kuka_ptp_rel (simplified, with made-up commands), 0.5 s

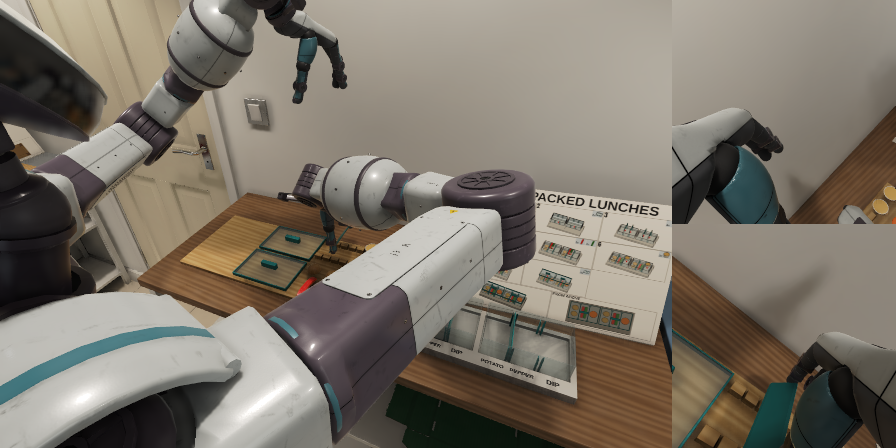R joints 109 9 -105 93 47 -69 79, 722 201 85, 6 -10 -99, 96 28 3, 68, tips 21 -2 154, 22 118 155, 9 55 81. L joints 101 44 -42 106 62 -108 43, 720 240 488, 0 0 -100, -100 0 0, 119, tips 22 14 152, 30 -130 154, 6 -130 154. Torso joints 500. Base. Camera 88 -388 716, 59 57 -57, 66 -75 -6

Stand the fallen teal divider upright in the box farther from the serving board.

R: PTP_REL {A1 3.54, A2 -9.01, A3 -4.02, A4 -5.15, A5 1.35, A6 -13.36, A7 -6.40}
R: GRIP(53.2)
R: SET_thumb({thumb_x 1.0, thumb_y 0.0, thumb_z 0.2})
L: PTP_REL {A1 0.38, A2 -0.12, A3 0.05, A4 -0.10, A5 0.02, A6 -0.19, A7 -0.03}
SET_torso({t1 -1.6})
